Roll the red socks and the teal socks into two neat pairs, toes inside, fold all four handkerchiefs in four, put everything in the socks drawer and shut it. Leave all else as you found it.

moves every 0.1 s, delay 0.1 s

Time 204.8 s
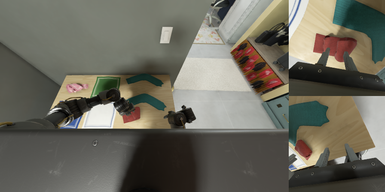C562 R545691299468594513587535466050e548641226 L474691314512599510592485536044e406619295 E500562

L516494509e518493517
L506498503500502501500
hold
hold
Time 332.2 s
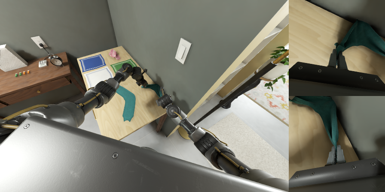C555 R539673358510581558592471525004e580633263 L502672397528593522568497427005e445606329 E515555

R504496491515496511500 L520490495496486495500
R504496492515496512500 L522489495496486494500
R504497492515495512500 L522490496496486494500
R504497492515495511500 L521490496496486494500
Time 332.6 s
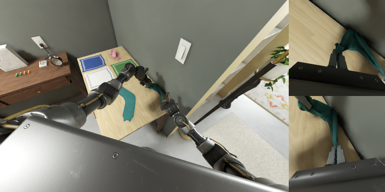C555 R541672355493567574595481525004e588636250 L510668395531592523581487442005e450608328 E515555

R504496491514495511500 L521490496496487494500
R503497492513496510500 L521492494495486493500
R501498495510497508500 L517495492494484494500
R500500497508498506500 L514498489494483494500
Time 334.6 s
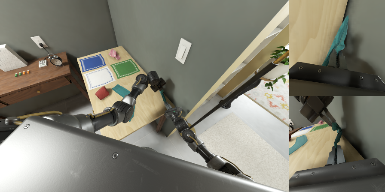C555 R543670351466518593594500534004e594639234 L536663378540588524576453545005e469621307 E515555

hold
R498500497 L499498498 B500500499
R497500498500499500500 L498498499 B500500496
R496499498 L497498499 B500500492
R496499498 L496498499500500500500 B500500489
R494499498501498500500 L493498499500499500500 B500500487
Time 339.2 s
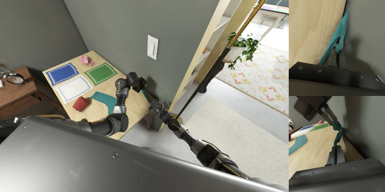C556 R507670359444518581582500557004e580637252 L499661378532588534562453563005e463631294 E515555

R501498496 Le512495502
Le509495504
L508495491
L511493488
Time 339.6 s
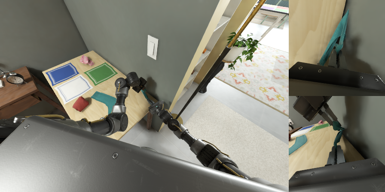C556 R507670359444518581582500557004e580637252 L499661378532588535562453563005e462631295 E515555

L516490484
L516491485
hold
L510494490
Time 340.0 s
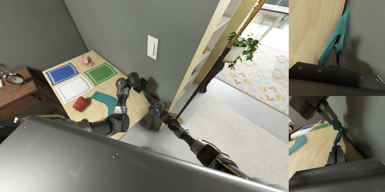C556 R507670358444518581582500557004e580637252 L501660376531588535562453563005e464631294 E515555

hold
hold
L510494490
Le514493503
hold
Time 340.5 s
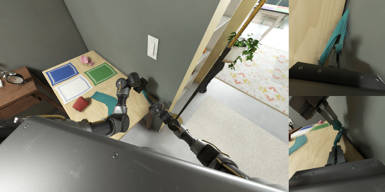C556 R507670358444518581582500557004e580637252 L501660376531588535562453563005e464631294 E515555

L512493489e516492504
L515492486e521492500
L516491485e523493497
Le522493496
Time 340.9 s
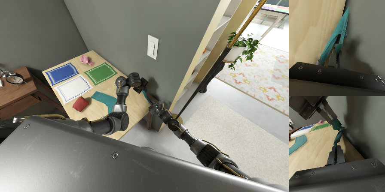C556 R507670358444518581582500557004e580637251 L502659375531588535562453563005e465630295 E515555

hold
L513494489
hold
hold
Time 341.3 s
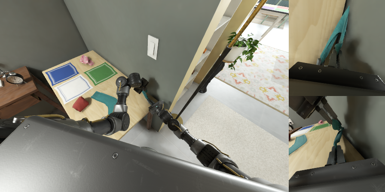C556 R507670358444518581582500557004e580637251 L502659374531588535562453563005e465630295 E515555

L504498496e510496500
L496503504e501498502
L490505508e495499504
L487506510e490498507
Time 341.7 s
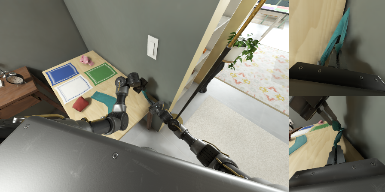C556 R507670359444518581582500557004e580637252 L499661378532588534562453563005e461630298 E515555

L490504508e492498506
hold
hold
R501499497 L500498498
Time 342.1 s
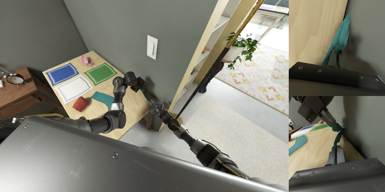C555 R507670359444518581582500557004e580637253 L496663381534588533562453562005e459630299 E515555

L501499498
hold
hold
L500499499
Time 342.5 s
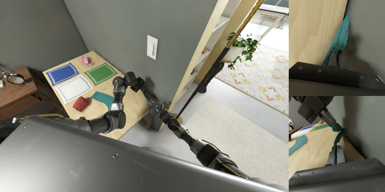C555 R507670359444518581582500557004e579637253 L496663381533588533563453562005e459630299 E515555

R500499497 L499498499 B500500498
R498500498 L497498499 B500500495
R496500498500499500500 L496499499500499500500 B500500490
R495500498500498500500 L494499499 B500500486
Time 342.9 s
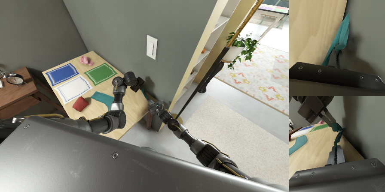C555 R506670359444518581582500557004e579637253 L495662381534588533563453562005e459630300 E515555

R493499498 L491499498500498500500 B500500484
R490499498500497500500 L488499498500498500500 B500500482
R487499497500497500500 L485499498500497500500 B500500480
R486499497500496500500 L483498497500497500500 B500500478
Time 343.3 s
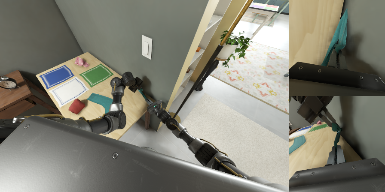C555 R502670360441518579580500560004e577637255 L490663381533588534561453564005e460631298 E515555

R484499497501496500500 L482498497499497500500 B500500478
R483499497501496500500 L481499496499497500500 B500500479
R483499496500496500500 L480499496500496500500 B500500481
R483499496500496500500 L480498495500496500500 B500500484
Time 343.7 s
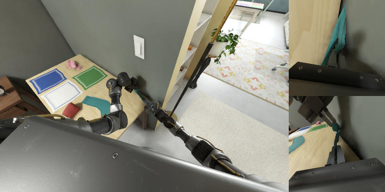C555 R494670360437518576577500564004e573636258 L481663381531588536557453567005e462631297 E515555

R484499496500496500500 L482498495500496500500 B500500486
R487499495500496500500 L485498495500497500500 B500500489
R490499495500497500500 L487499496500498500500 B500500493
R492499496501498500500 L490499496500498500500
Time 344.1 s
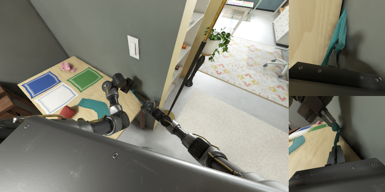C555 R487670359433518572574500568004e569635261 L473662380529588538553453570005e465630296 E515555

R493499497501498500500 L491499497
R494499497500498500500 L493499497499499500500
R496499497 L496499498499499500500
hold
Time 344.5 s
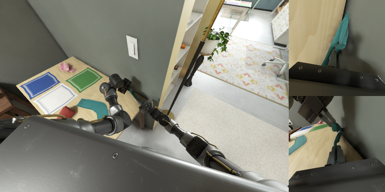C555 R484670359432518571572500569004e567635262 L469663379528588538552453571005e467629297 E515555

hold
hold
R500499499 L500499499
L499499500
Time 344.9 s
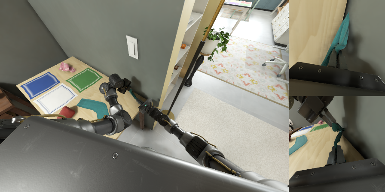C555 R483670359432518571572500569004e567635262 L469663379528588538552453572005e466630297 E515555

L498498501500499501500
L496498502e494506495
L494498503501499502500e492507491
L493497504502499502500e489509491
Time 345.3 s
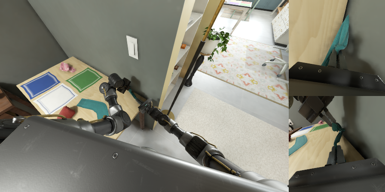C555 R483670359432518571572500569004e566635263 L467662380526589538552454572005e464631295 E515555

L491497505503498503500e486510490
L490497505503498503500e485511488
L491497504503498504500e483511486
L491497503504498504500e481511485
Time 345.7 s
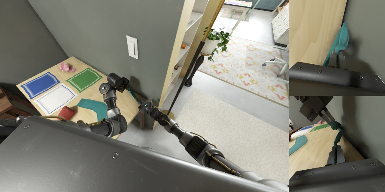C555 R483670359432518571572500569004e567635263 L463661383521589542552454572005e458635291 E515555

L492498502505498504500e480511484
L492499500505499504500e481510483
L494499498505499504500e481509483
L495500495505499504500e481509484
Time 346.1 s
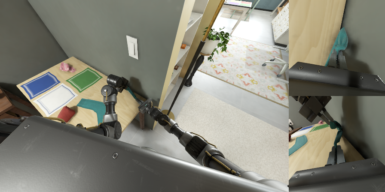C555 R483670359432518571572500569004e566635263 L460661383515587548553452570005e451639284 E515555

L496501493504499504500e482508485
L497502493503500504500e486506486
L498502493503500503500
L498502492502499502500
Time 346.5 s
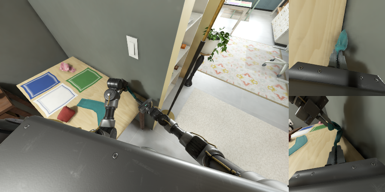C555 R483670359432518571572500569004e567635263 L459662380510585552556452567005e445641279 E515555

L498501494502500502500
L499501496
hold
hold
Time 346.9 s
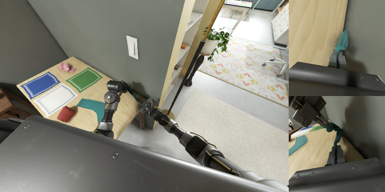C555 R483670359432518571572500569004e567635263 L458663379509584554557451567005e442642277 E515555

hold
L500499499
hold
L500499498
L501499498
hold
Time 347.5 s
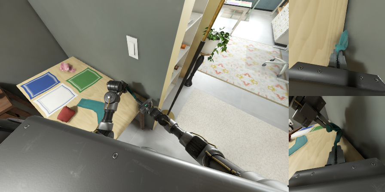C555 R483670359432518571572500569004e567635263 L458663379509584554557451567005e442642276 E515555

hold
L509500503
L517501506e494497511
L521501508500499501500e493496514
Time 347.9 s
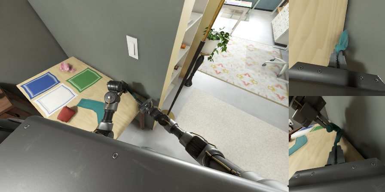C555 R483670359432518571572500569004e567635263 L461663379509584554557451567005e440642279 E515555

L520501508e497496513
L513501504
hold
L501499499
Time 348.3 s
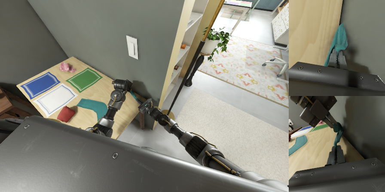C555 R483670359432518571572500569004e566635263 L467664382508584554556452567005e439641282 E515555

hold
hold
hold
hold
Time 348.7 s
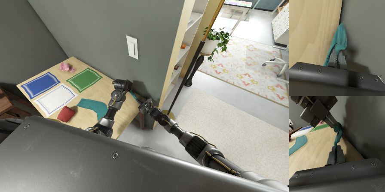C555 R483670359432518571572500569004e566635263 L467664382508584554556452567005e439641282 E515555

L501499500
hold
hold
hold
L505497495
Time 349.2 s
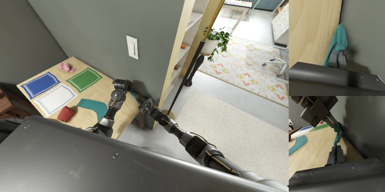C555 R483670359432518571572500569004e566635263 L467664382508584554556452567005e440640282 E515555

L510495492
L513494490
L513494490
L513494490
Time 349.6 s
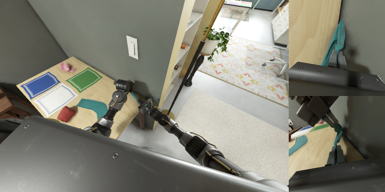C555 R483670359432518571572500569004e567635263 L471662379508584554556452567005e436640283 E515555

L513493490
L515492489
R503499498 L515492488
L513493490
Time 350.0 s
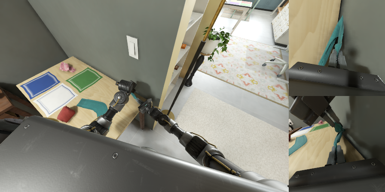C556 R483670359432518571572500569004e567634262 L476661376507584554556452568005e432639285 E515555

L510493492500502499500
hold
R503498496
hold
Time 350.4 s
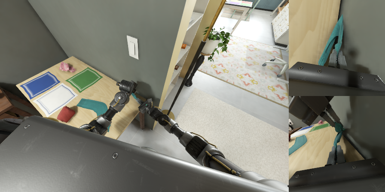C556 R484670359432518571572500569004e567634262 L476660376507584554556452568005e432639285 E515555

L510493491
L513492489
L513491488
hold
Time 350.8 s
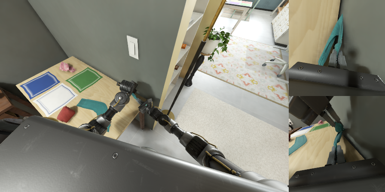C556 R484670359432518571572500569004e568634261 L477660375506584554556452568005e431638286 E515555

L511492489
hold
hold
L514491487
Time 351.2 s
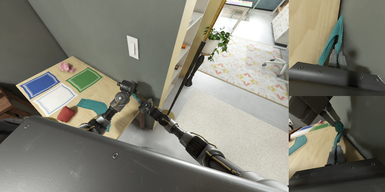C556 R484670359432518571572500569004e568634261 L477660375506584554556452568005e431638286 E515555

L516490485
L515490486
hold
hold
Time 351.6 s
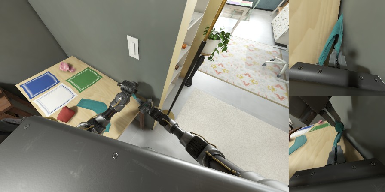C556 R484670358432518571572500569004e568634261 L478660374505584554556452568005e430638287 E515555

L517489485
L519488483
L518488484
hold
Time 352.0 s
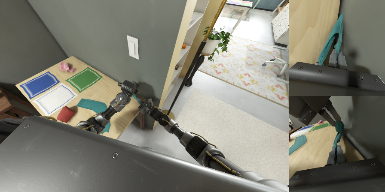C556 R484670358432518571572500569004e568634261 L479659373505584555556452568005e429637288 E515555

hold
hold
L518489483
L520488482
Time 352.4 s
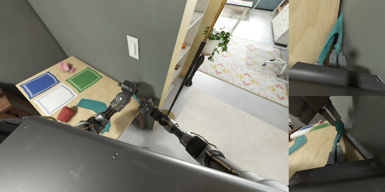C556 R484670358432518571572500569004e568634261 L480659373505584555555452568005e428637288 E515555

hold
hold
hold
L519488483
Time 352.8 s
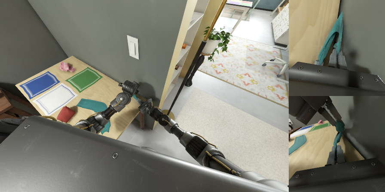C556 R484670358432518571572500569004e568634261 L480659373505584555556452568005e428636289 E515555

L520487481
L520487482
hold
hold
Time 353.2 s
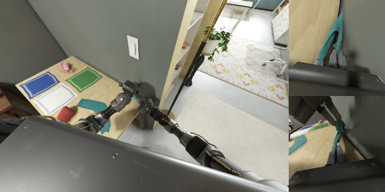C556 R484671358432518571572500569004e568634260 L481659372504584555556453568005e427636290 E515555

L517488484
hold
hold
L519488483
L521487482
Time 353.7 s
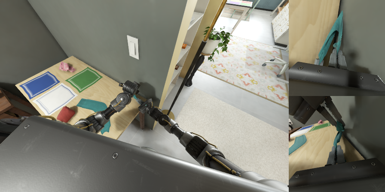C556 R484671358432518571572500569004e568634261 L481659372504584555556453568005e427636290 E515555

L521487482
L519488483
hold
hold
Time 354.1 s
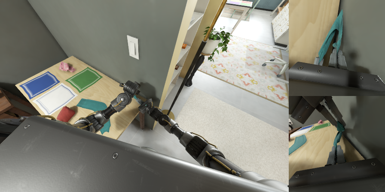C556 R484671358432518571572500569004e568634261 L482658371504584555555453568004e427635291 E515555

hold
L520488482
L521487481
L521487482
hold
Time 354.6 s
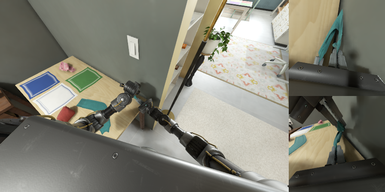C556 R484671358432518571572500569004e568634260 L483658370504584555555453568004e426635292 E515555

hold
hold
L520486481
L522486480
L522486481
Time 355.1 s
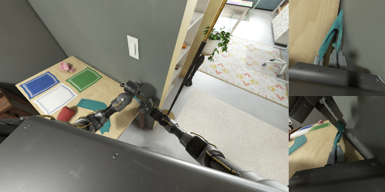C556 R484671358432518571572500569004e568634260 L484657370504584555555453568004e426634293 E515555

hold
hold
hold
L520487481
L522486480
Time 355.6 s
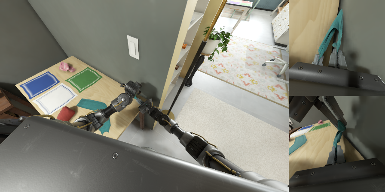C556 R484671358432518571572500569004e568634260 L485657369504584555555453569004e426634293 E515555

L522487481
hold
hold
L519487482
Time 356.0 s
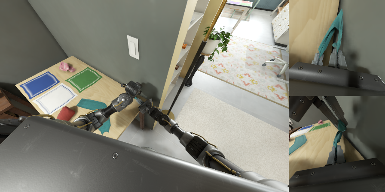C556 R484671358432518571572500569004e568634260 L486657369504584555555453569004e426634294 E515555

hold
L520487481
L522486480
L523486480
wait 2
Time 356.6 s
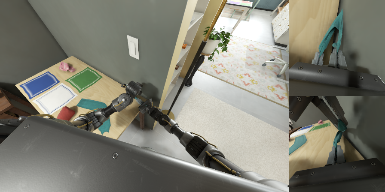C556 R484671358432518571572500569004e568634260 L486656368504584555555453569004e426633295 E515555

hold
L522486480
L524485479
hold
hold
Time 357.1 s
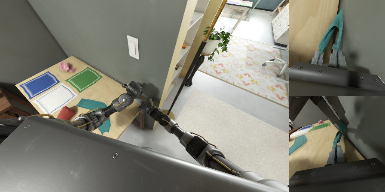C556 R484671358432518571572500569004e568634261 L488656367504584555556453568004e426633295 E515555

R502497496
hold
hold
L518488483
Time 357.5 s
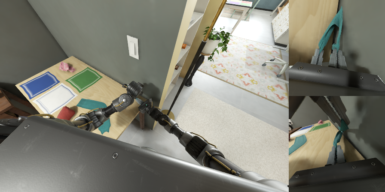C556 R484671358432518571572500569004e568634261 L488655367504584555556453568004e426633296 E515555

L520488482
L519488483
hold
hold
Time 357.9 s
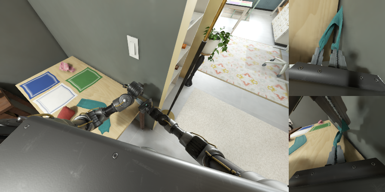C556 R484671358432518571572500569004e568634261 L489655366504584555556453568004e426632296 E515555

R504496495 L520488483
L521487482
L518488484
L514490487
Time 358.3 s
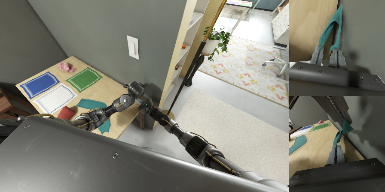C556 R484670359432518571572500569004e568634261 L491654365505584554556453568003e426633297 E515555

hold
hold
hold
hold
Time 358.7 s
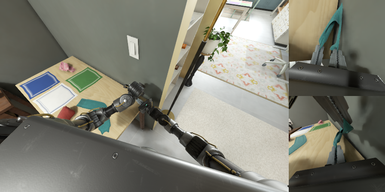C556 R484670358432518571572500569004e568634261 L491654365505584554556453568003e427633297 E515555

L516489486
L518488484
L518488484
hold
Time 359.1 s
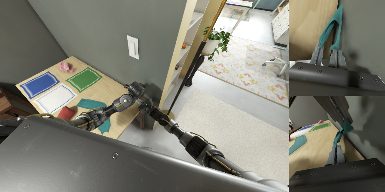C556 R484670358432518571572500569004e568634261 L492654364505584554556453568003e427632298 E515555

hold
hold
L518488484
L519487482
L519487483
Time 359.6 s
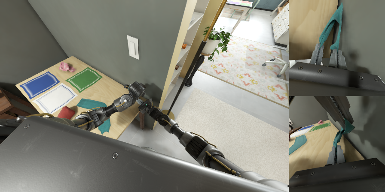C556 R484670358432518571572500569004e568634261 L493654364505584554556453568003e427632298 E515555

hold
L516488485
hold
hold
L518488484
